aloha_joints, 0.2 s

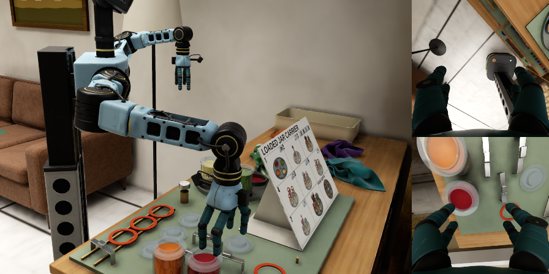R joints 69 100 -77 76 95 -83 -65, 324 -656 150, 0 0 -100, 75 66 0, 86, tips 19 -51 131, 19 51 131, -19 51 131, -19 -51 131. L joints 164 75 -143 121 113 -99 130, 364 323 310, 0 0 -100, 0 -100 0, 112, tips 19 66 131, 19 -66 131, -19 -66 131, -19 66 131. Torso joints 705. Base. Camera 131 -1351 611, 19 93 -31, 98 -19 3
[2.867, 1.304, -2.502, 2.115, 1.979, -1.728, 2.268, 1.00, 0.019, 0.066, 0.131, 0.019, -0.066, 0.131, -0.019, -0.066, 0.131, -0.019, 0.066, 0.131, 1.196, 1.738, -1.339, 1.332, 1.663, -1.451, -1.128, 0.77, 0.019, -0.051, 0.131, 0.019, 0.051, 0.131, -0.019, 0.051, 0.131, -0.019, -0.051, 0.131, 0.705, 0.000, 0.000, 0.000]

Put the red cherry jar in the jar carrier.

[2.865, 1.302, -2.502, 2.114, 1.979, -1.726, 2.267, 1.00, 0.019, 0.066, 0.131, 0.019, -0.066, 0.131, -0.019, -0.066, 0.131, -0.019, 0.066, 0.131, 1.180, 1.844, -1.374, 1.391, 1.701, -1.415, -1.185, 0.77, 0.019, -0.051, 0.131, 0.019, 0.051, 0.131, -0.019, 0.051, 0.131, -0.019, -0.052, 0.131, 0.705, 0.000, 0.000, 0.000]
